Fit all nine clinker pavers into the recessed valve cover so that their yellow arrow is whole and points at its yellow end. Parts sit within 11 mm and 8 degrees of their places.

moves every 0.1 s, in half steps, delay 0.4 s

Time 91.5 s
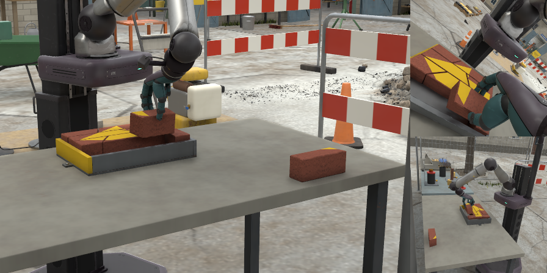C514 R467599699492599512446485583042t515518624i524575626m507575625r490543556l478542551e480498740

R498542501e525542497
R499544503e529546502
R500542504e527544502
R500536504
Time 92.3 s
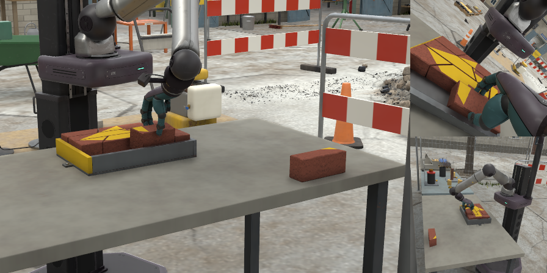C514 R467611699492599513447485583042t515518624i524575626m507575625r490543556l478542551e487508740

R500504500t500499500i500501500m500501500
R501498497t500497500i500503500m500503500
R500496496t500496500i500505500m501505500
R500496496t500494500i499506500m500506500r500498504l500498504
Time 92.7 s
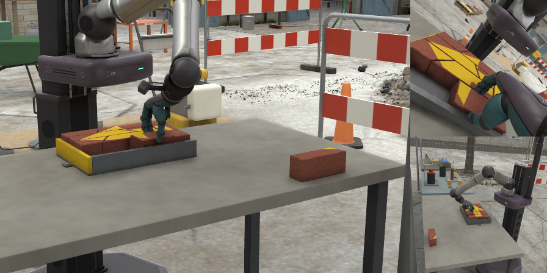C514 R467615699492599512446485583042t515518625i524575626m507575625r490543556l478542551e488512739

Rt500497500i499505500m500505500l500499503
Rt500500499r500498507l501498506
Rt500502500i500501500m499498500r500500504
Ri500499500r500500504l500500503
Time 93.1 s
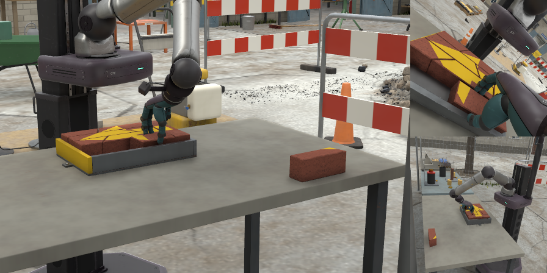C514 R467615699492599512446485583051t515514625i524579626m507580626r490543556l478542551e488512739

Rl500500502
Rr500500502l500500502
hold
R497500499i500499500r500499501
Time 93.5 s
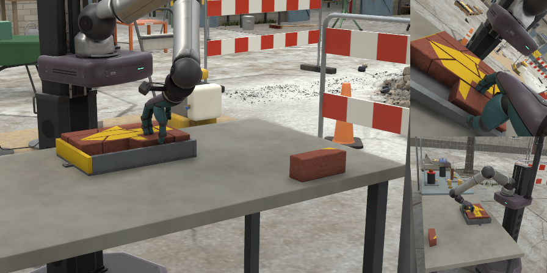C514 R467615699492599512446485583055t515513624i523582626m506582626r490541563l479539557e488512739

Rr500499501
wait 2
R496494501m501498500
R496486501m501498499
R498472501
R498462501t500497500i500502500m500503500
R498456501500504500500
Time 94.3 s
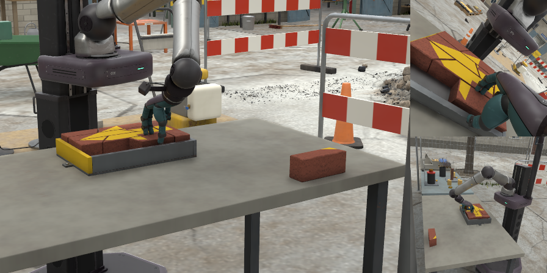C514 R467615699492599513447485583053t515513625i523581626m506581626r490540566l478539559e488512738

R498456501500510500500
R498458501498524501500
R497462499497540499500
R496472500497560499500
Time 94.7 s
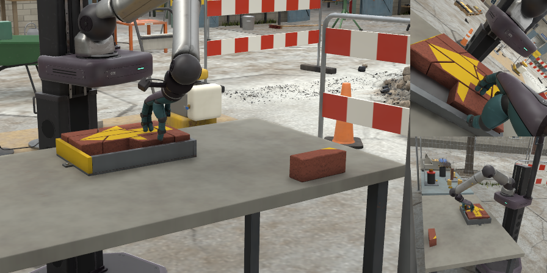C514 R467612699492599512447485583053t515513625i523581626m507580625r490540566l478539559e487510739

R496482500497578497500
R496490501497594497500
R497496499496602500500
R504498499497606499500
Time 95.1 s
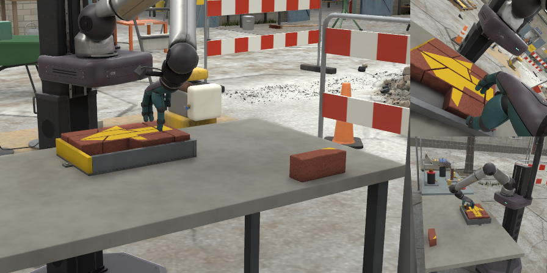C514 R467605699493599512456486589057t515511625i523583626m507583625r490540566l478539559e485506740

R515498494501608497500
R531498490505608496500
R545498484508610493500
R563500480512608487500
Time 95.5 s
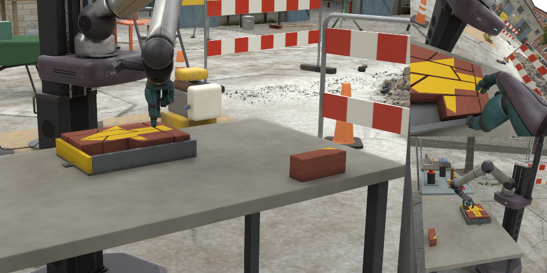C514 R467603699500599512502488599057t515510625i523583626m507583625r490540566l478539559e480503735

R579500476512608482500
R596498471512608480500
R612498467507610480500
R624498467504610483500
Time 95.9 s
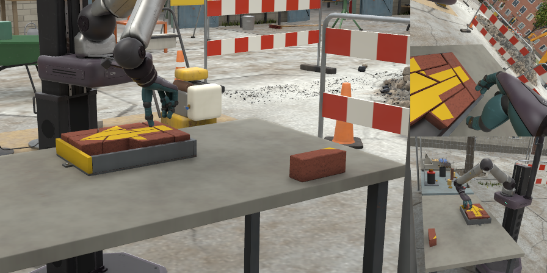C514 R472603697508599511559486580057t515510625i523583626m507583625r490540566l478539559e475500731

R633498466499608487500
R636498464497608493500e536470593
R639498465497608499500e545480611
R641498465499608503500
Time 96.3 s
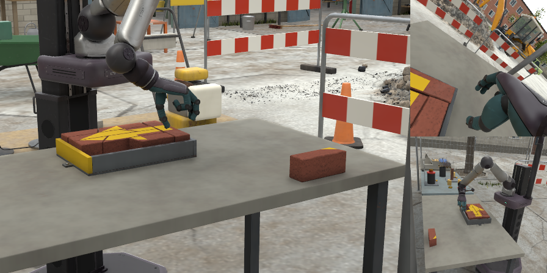C514 R487603692524597508592475530057t515510625i523583626m507583625r490540566l478539559e473496732

R641500466503602507500
R641498466506590510500
R644500468511574511500
R646500467514554514500
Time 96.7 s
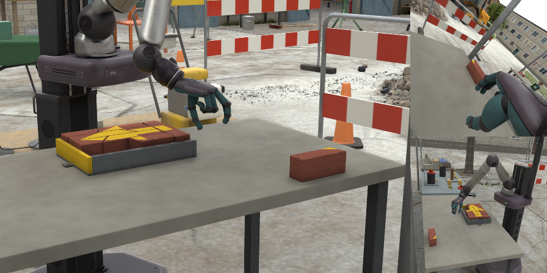C514 R509603685529595491591470472057t515510625i523583626m507583625r490540566l478539559e477491745

R645500465517534515500
R639498461517518515500
R630498458518508514500
R614506462517502511500
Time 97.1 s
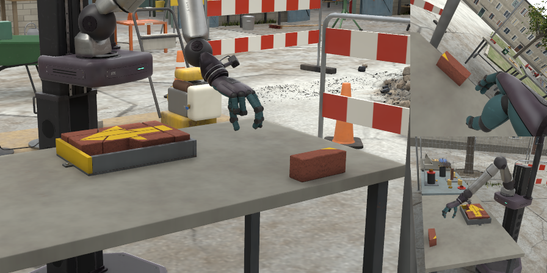C514 R531603678516597482565476428057t515510625i523583626m507583625r490540566l478539559e485493759

R598518466516500509500
R577532472511500506500
R562540476508500505500
R543538483
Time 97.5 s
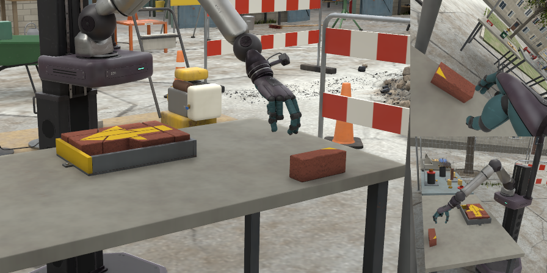C514 R554604672506599490555489417057t515510625i523583626m507583625r490540566l478539559e485500747

R528528489503500501500
R514516497
hold
hold
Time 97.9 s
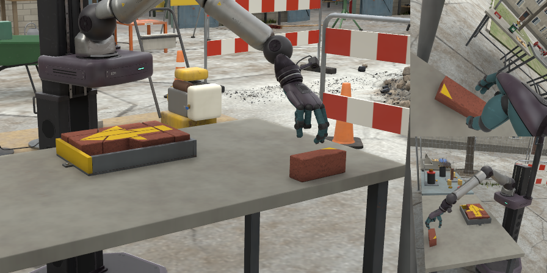C514 R569608667500600498555498416057t515510625i523583626m507583625r490540566l478539559e487515735

hold
R498508501
R501520502502500499500
R501530502
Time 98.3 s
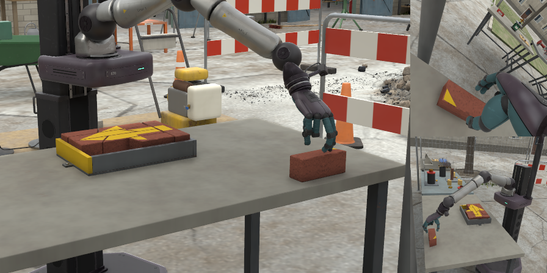C514 R573612666499600500555500416057t515510625i523583626m507583625r490540566l478539559e488522733

R500532500
R498524501
R496514501t500506500i500494500m500494500
R496508501t500512500i500488500m500488500
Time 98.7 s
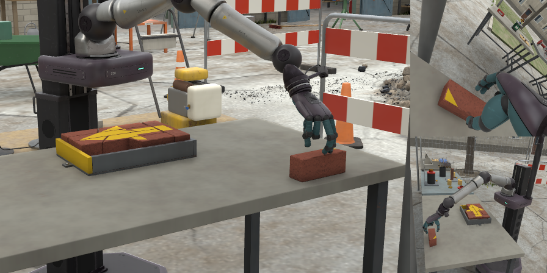C514 R573614666500600500555500416057t515510625i523583626m507583625r490540566l478539559e489523733

Ri500488500m500488500
Ri500496500m500496500
Rt501512498i500495499m499495498r500500499l501500499
Rt502525494i499489497m499489496r500500497l501500497
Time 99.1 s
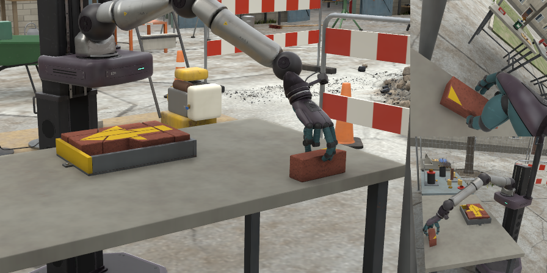C514 R573618666500600500555500416052t515513625i523579626m507580625r490540566l478539559e489527732

Rt503535489i498483495m499484494
Rt503533490i498483496r500500497l501500497
Rt503535489i498481496m499481494r500500497l500500498
Rl500500498
Rr500500497l500500498
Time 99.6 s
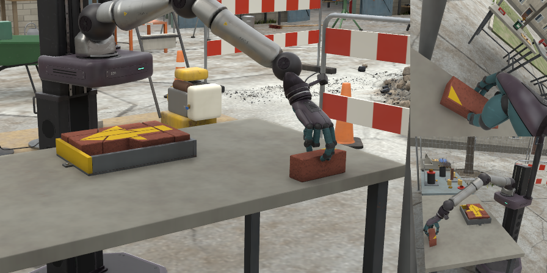C514 R573618666500600500555500416043t515518625i524575626m506576625r490540565l479539558e489527732

R497500499
Rm500482494r500501497l500501498
hold
hold
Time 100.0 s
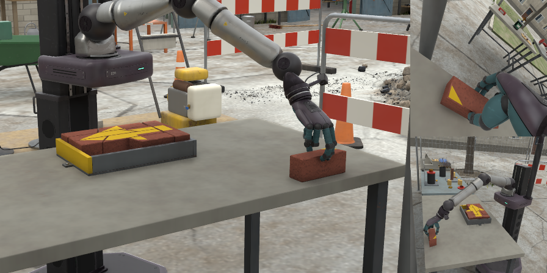C514 R573619666500600500555500416042t515518625i523575625m506575625r490540561l479539555e489527732

R498488501r499501499l500501498
R496474500
R489444500
R477412502r500501499l500501500
R448388505
R416384509502500499500
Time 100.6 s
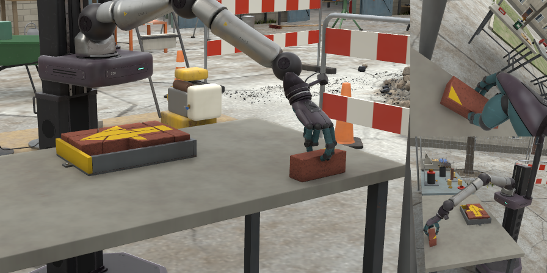C514 R573618666500600500555501416042t515518625i523575625m506575625r490541557l478541552e489527732

R380406510505500502500
R355432513
R341462517506500504500
R338480518
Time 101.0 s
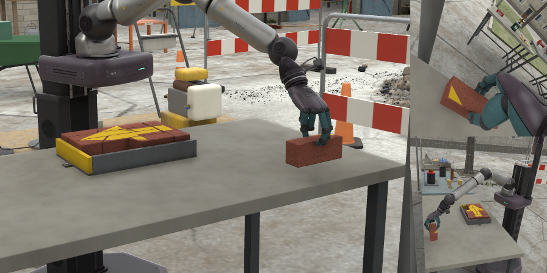C514 R569607667500600500555500416042t515518625i523575626m506575625r490542556l478542551e487517733

R338490518506500504500
R338494518506500504500
R338496518506500504500
R338494520506500504500
